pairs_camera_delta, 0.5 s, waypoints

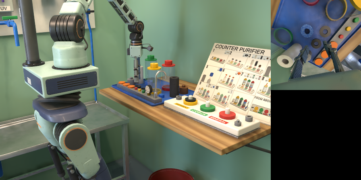R 11 -73 1652, 3 96 29, -14 29 -95, 59. Base. Camera 479, -3 -96 -29

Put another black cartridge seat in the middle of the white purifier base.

position x=-1 y=+35 z=+9 rotation rx=+0.1 ry=+0.0 rz=+0.0 | base forward=+0 left=+0 turn_left=+0.0
